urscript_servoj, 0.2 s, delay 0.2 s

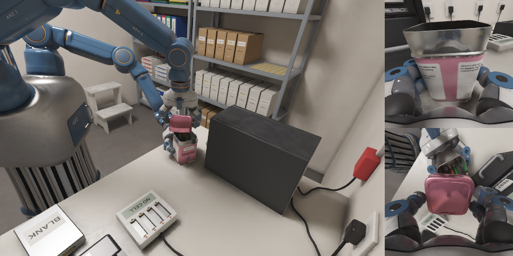R joints -14 56 -31 69 14 56 -5, 605 -194 1095, 4 10 -99, 99 -12 3, 75, tips 0 -49 116, 15 48 118, -15 48 117. L joints 7 98 17 54 84 45 -68, 619 -153 946, 39 -91 -12, -92 -39 0, 67, tips 0 47 116, 15 -42 117, -15 -43 117. Torso joints 344. Camera 580 -774 1426, 10 84 -53, 100 -7 6
servoj([-0.2393, 0.9731, -0.5425, 1.2099, 0.2396, 0.9806, -0.0911]) # right
rq_move(89) # right
set_thumb([0.000, -0.049, 0.116]) # right
set_index([0.015, 0.048, 0.118]) # right
set_middle([-0.015, 0.048, 0.117]) # right
servoj([0.1189, 1.7182, 0.2954, 0.9476, 1.4693, 0.7935, -1.1864]) # left
rq_move(106) # left
set_thumb([0.000, 0.047, 0.116]) # left
set_index([0.015, -0.042, 0.117]) # left
set_middle([-0.015, -0.043, 0.117]) # left
set_torso([0.344])

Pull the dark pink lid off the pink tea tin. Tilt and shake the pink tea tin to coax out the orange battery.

servoj([-0.2464, 0.8746, -0.5958, 1.3784, 0.3597, 0.8669, 0.1669]) # right
rq_move(121) # right
set_thumb([0.000, -0.027, 0.112]) # right
set_index([0.015, 0.030, 0.115]) # right
set_middle([-0.015, 0.030, 0.115]) # right
rq_move(139) # left
set_thumb([0.000, 0.026, 0.111]) # left
set_index([0.015, -0.024, 0.113]) # left
set_middle([-0.015, -0.024, 0.113]) # left
